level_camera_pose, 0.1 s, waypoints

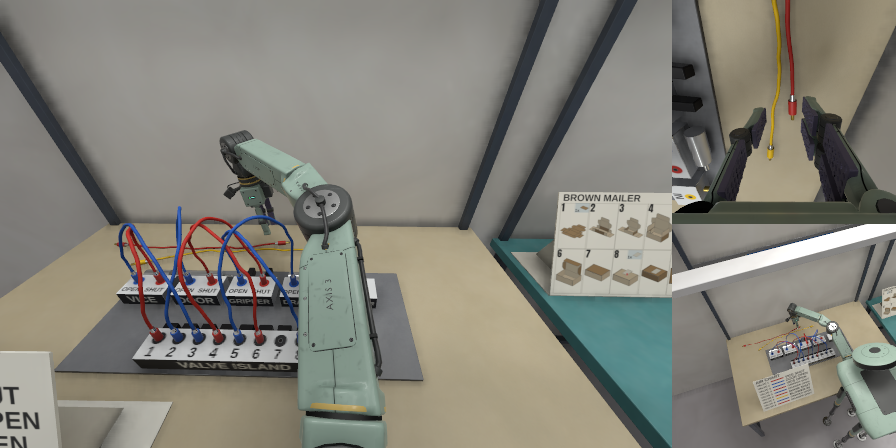R -215 420 602, 13 99 1, -8 0 100, 40. Base. Camera 516, 0 57 82, 100 0 0
R446605400513599501492500600040 B500500500

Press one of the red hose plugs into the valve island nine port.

R448610403520598502488500599040
